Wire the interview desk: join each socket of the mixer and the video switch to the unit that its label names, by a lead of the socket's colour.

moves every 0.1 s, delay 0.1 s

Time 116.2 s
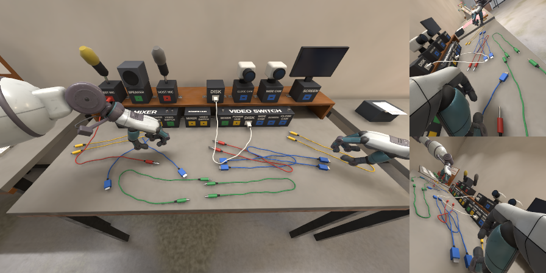C545 R627603329460587530431450552009t524537633i526580636m509554593e673540196 L450603337500600501404500473016t524468633i526417635m509446593e339535260 E500545

Lt500498499i500503499m500500499
Lt500502501i500497501m500500501
Lt500501501i500498501
L499500500500504500500i500499501
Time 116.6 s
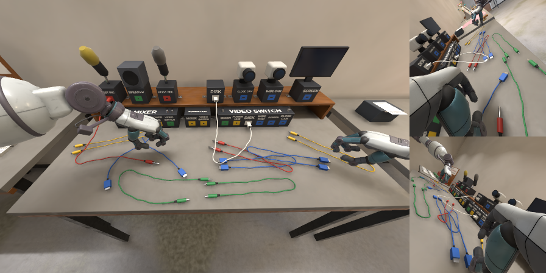C545 R627603329460587530431450552009t524537633i526580636m509554593e673540196 L450603337500600500404500473012t524465633i526419635m509446592e339535260 E500545

L498501500500513500500t500499500
L497502500500522500500t500499500
L497503500500528501500
L497502500500530501500e513501524
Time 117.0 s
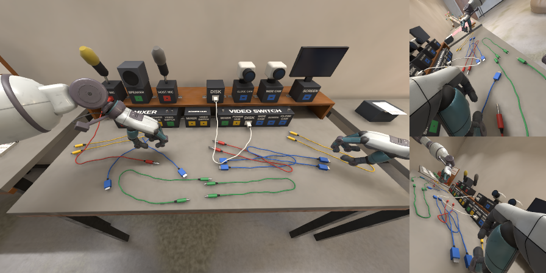C545 R627603329460587530431450552009t524537633i526580636m509554593e673540196 L449603337500600500401500488012t524465633i526419635m509446593e340536263 E500545

L497502500500532501500
L496502500500532500500
L496502500499532501500e516503526
L496502500499532501500e518500528
